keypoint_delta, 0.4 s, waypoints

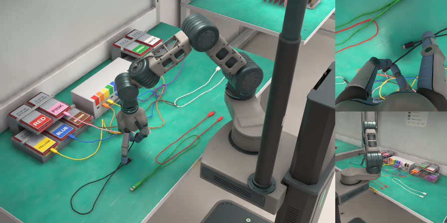R -121 1138 1203, 4 99 13, -95 0 30, 0, tips 0 -9 158, 105 0 152, 0 11 158, -99 0 155. Base. Camera 1201, 0 64 77, 100 0 0

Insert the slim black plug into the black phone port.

R560500602486500511493500499t500524483i495500502m500464473r501500500 B500500500
